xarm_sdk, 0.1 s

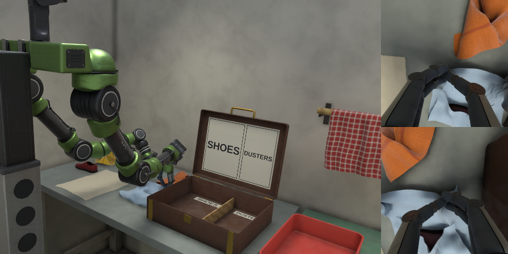R 653 -64 829, 7 1 -100, 0 -100 -1, 0, tips 0 -6 143, 12 3 144, -12 7 145. L 668 76 831, 7 0 -100, 0 -100 0, 0, tips 0 4 144, 12 -1 146, -12 -2 145. Base. Camera -603 -1075 1532, 80 56 -23, 58 -81 5
right.set_servo_cartesian([653.2, -63.8, 828.7, -179.7, -4.0, 0.1])
right.set_gripper_position(0)
right.move_thumb(0.0, -5.6, 142.6)
right.move_index(11.5, 3.1, 144.0)
right.move_middle(-11.5, 7.2, 145.1)
left.set_servo_cartesian([667.8, 76.4, 830.8, -179.8, -4.1, 0.1])
left.set_gripper_position(0)
left.move_thumb(0.0, 4.5, 143.7)
left.move_index(11.5, -1.3, 145.7)
left.move_middle(-11.5, -1.8, 145.1)
base.move(0.0, 0.0, 0.0)

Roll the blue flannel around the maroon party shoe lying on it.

right.set_servo_cartesian([645.1, -63.4, 841.0, -179.7, -7.6, 0.0])
right.move_thumb(0.0, 0.1, 139.9)
right.move_index(11.5, -0.5, 142.8)
right.move_middle(-11.5, 0.6, 142.7)
left.set_servo_cartesian([658.8, 76.3, 842.9, -179.7, -7.4, 0.1])
left.move_thumb(0.0, -4.7, 139.1)
left.move_index(11.5, 6.7, 141.8)
left.move_middle(-11.5, 4.8, 141.7)
